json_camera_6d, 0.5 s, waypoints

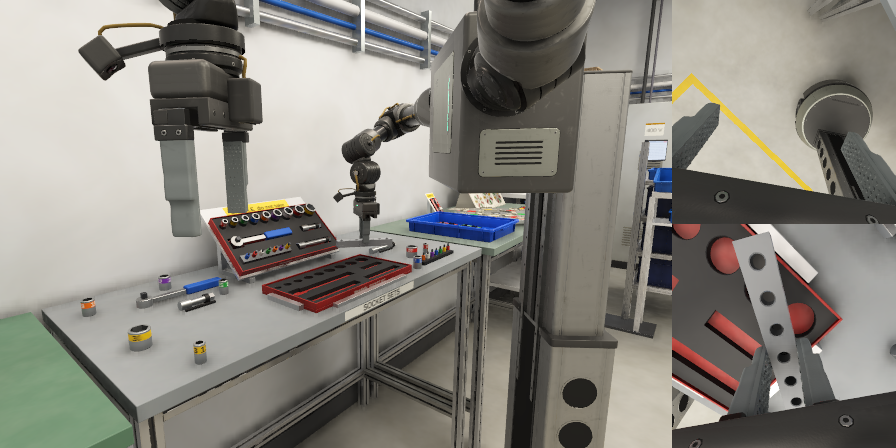R 90 46 1283, 0 98 18, -21 -18 96, 24. L -111 -13 373, 2 98 18, 9 -18 98, 110. Base. Camera 1255, -2 -98 -18
{"right": {"position": [0.090, 0.046, 1.283], "rotation": [-0.977, 0.038, -0.211, -0.215, -0.180, 0.960], "gripper": 0.024}, "left": {"position": [-0.111, -0.013, 0.373], "rotation": [-0.996, 0.002, 0.093, 0.091, -0.184, 0.979], "gripper": 0.110}, "base": [0.000, 0.000, 0.000]}

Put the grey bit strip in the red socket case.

{"right": {"position": [0.023, 0.083, 1.092], "rotation": [-0.796, 0.094, -0.598, -0.605, -0.135, 0.784], "gripper": 0.012}, "left": {"position": [-0.111, -0.013, 0.372], "rotation": [-0.996, 0.003, 0.093, 0.091, -0.185, 0.979], "gripper": 0.110}, "base": [0.000, 0.000, 0.000]}
